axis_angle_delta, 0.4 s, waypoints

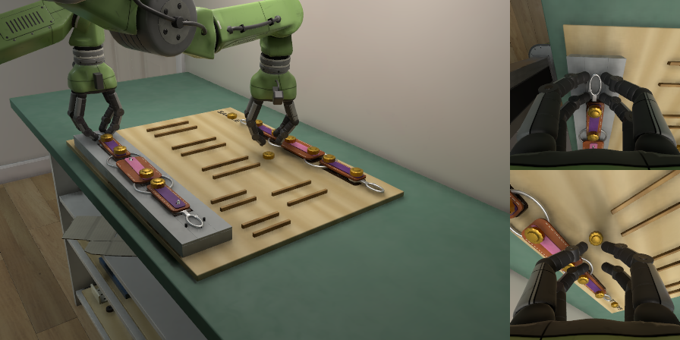R 602 -23 56, 5 11 -99, -87 50 1, 19, tips 19 -17 146, 18 17 146, -18 18 147, -18 -18 147. L 311 210 53, 0 0 -100, 100 0 0, 15, tips 18 15 146, 18 -15 147, -18 -15 147, -18 15 147. Base. Camera -7 -791 442, 54 72 -43, 81 -59 2

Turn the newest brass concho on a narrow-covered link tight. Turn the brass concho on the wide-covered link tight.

right position: 0.0 0.0 0.0; gripper: 1.8; thumb: 0.0 -0.1 0.0; index: 0.0 0.0 0.0; middle: 0.0 0.0 0.0; ring: 0.0 0.0 0.0
left position: 0.0 0.0 -0.2; rotation: 0.02 -0.98 -0.17 0.1; gripper: 0.6; thumb: 0.0 -0.4 0.0; index: 0.0 0.6 0.0; middle: 0.0 0.5 0.0; ring: 0.0 -0.5 0.0
base: 0.0 0.0 0.0
